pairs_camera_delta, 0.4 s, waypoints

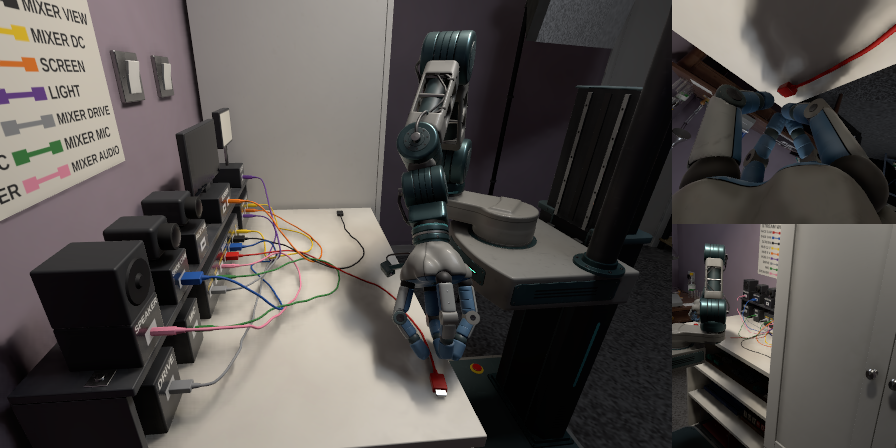R 162 185 513, 3 95 -31, 100 -4 -3, 26, tips 0 -31 157, 8 0 157, 0 14 160, -9 0 157. Base. Camera 430, 1 -92 -40

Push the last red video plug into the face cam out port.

position x=+4 y=+7 z=-1 rotation rx=+0.0 ry=+2.7 rz=+1.2 grip=-3 thumb thumb_x=+0 thumb_y=-1 thumb_z=+0 index index_x=-3 index_y=+0 index_z=-2 middle middle_x=+0 middle_y=-4 middle_z=-2 ring ring_x=+3 ring_y=+0 ring_z=-2 | base forward=+0 left=+0 turn_left=+0.0
